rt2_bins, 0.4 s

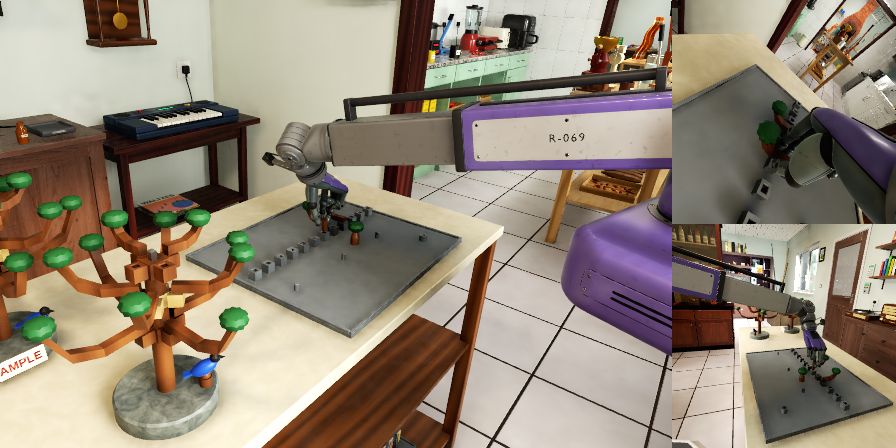R 724 153 58, -1 0 -100, 32 -95 0, 7, tips 16 38 122, 24 60 122, 7 59 123, -8 28 66, -17 31 57. Base. Camera -132 765 531, 72 -55 -42, -59 -81 5

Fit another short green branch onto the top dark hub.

0 106 171 169 128 128 161 255 128 128 128 128 128 128 128 128 128 127 128 126 128 128 128 128 128 128
